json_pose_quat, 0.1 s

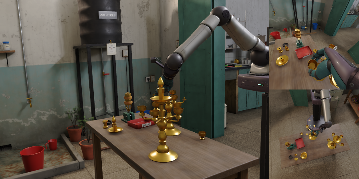R 644 -144 231, 39 -24 -89, -57 -82 -3, 34, tips 15 23 124, 24 71 125, 6 71 125, -10 43 56, -22 42 51. Base. Camera 1190 1016 462, -34 -93 -15, -94 35 -5
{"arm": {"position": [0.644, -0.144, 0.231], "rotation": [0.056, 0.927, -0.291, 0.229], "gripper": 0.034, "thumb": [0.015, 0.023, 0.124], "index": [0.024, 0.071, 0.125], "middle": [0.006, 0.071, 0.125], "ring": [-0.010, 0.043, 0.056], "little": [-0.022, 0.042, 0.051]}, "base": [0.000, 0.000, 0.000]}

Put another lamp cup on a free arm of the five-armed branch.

{"arm": {"position": [0.644, -0.144, 0.227], "gripper": 0.019, "thumb": [0.016, 0.034, 0.122], "index": [0.023, 0.065, 0.124], "middle": [0.006, 0.067, 0.124], "ring": [-0.011, 0.043, 0.056], "little": [-0.021, 0.042, 0.051]}}
